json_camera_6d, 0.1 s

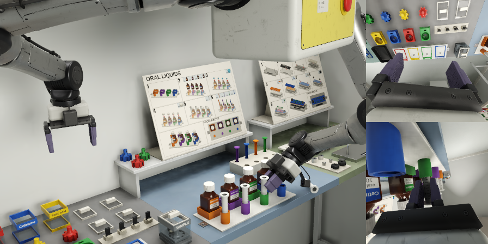R 268 199 1298, -69 72 -10, 39 25 -89, 16. L -282 53 1041, 5 96 28, 93 -15 35, 94. Base. Camera 1486, -5 -96 -28
{"right": {"position": [0.268, 0.199, 1.298], "rotation": [0.612, 0.650, 0.450, 0.386, 0.251, -0.888], "gripper": 0.016}, "left": {"position": [-0.282, 0.053, 1.041], "rotation": [-0.374, -0.244, 0.895, 0.926, -0.149, 0.347], "gripper": 0.094}, "base": [0.000, 0.000, 0.000]}

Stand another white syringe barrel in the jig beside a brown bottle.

{"right": {"position": [0.268, 0.199, 1.299], "rotation": [0.614, 0.647, 0.452, 0.385, 0.255, -0.887], "gripper": 0.037}, "left": {"position": [-0.282, 0.053, 1.042], "rotation": [-0.374, -0.244, 0.895, 0.926, -0.149, 0.347], "gripper": 0.094}, "base": [0.000, 0.000, 0.000]}
